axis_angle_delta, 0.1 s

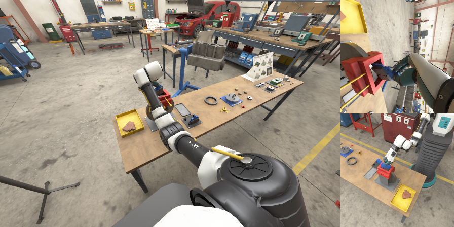R 657 -369 348, 16 -62 -77, 95 30 -4, 0, tips 15 39 124, 23 55 125, 6 54 125, -10 44 56, -22 42 51. Base. Head -35 44. Camera 65 -51 748, 57 -41 -71, -58 -81 1

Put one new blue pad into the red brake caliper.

position: 0.4 -0.5 -0.3; rotation: 0.52 0.06 -0.85 6.0; gripper: 0.0; thumb: 0.0 1.4 -0.5; index: -0.1 -0.6 -0.2; middle: 0.0 -0.7 -0.3; ring: 0.0 0.0 0.0; little: 0.1 0.0 0.0
base: 0.0 0.0 0.0
